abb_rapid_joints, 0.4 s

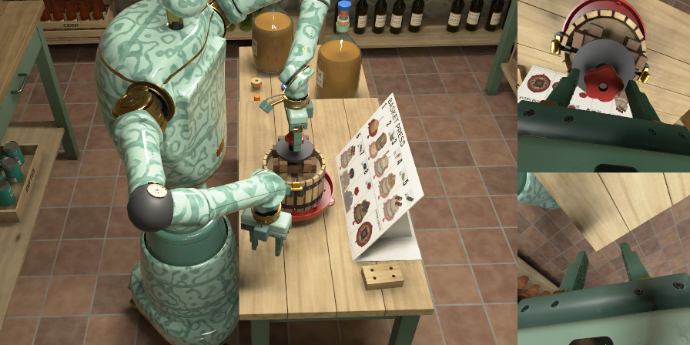R joints 111 64 -125 124 -120 81 -52, 377 -300 191, 0 0 -100, 100 -4 0, 50. L joints 126 12 -122 117 126 -66 133, 358 36 261, 1 0 -100, -40 91 0, 70. Torso joints 362. Base. Camera 650 -1197 1366, -22 68 -70, 96 30 -1
T_ROB_R: MoveAbsJ [111.3,64.2,-125.3,123.7,-119.7,81.2,-52.5], vmax, fine, tool0;
T_ROB_R: g_MoveTo 49.7;
T_ROB_L: MoveAbsJ [125.7,11.7,-122.4,117.1,125.7,-65.6,133.2], vmax, fine, tool0;
T_ROB_L: g_MoveTo 70.0;
Set_torso [362.0];
Set_base [0.0,0.0,0.0];

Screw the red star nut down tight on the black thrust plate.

T_ROB_L: MoveAbsJ [133.2,6.5,-130.0,117.0,130.9,-54.7,168.7], vmax, fine, tool0;
Set_base [-0.1,0.1,0.0];
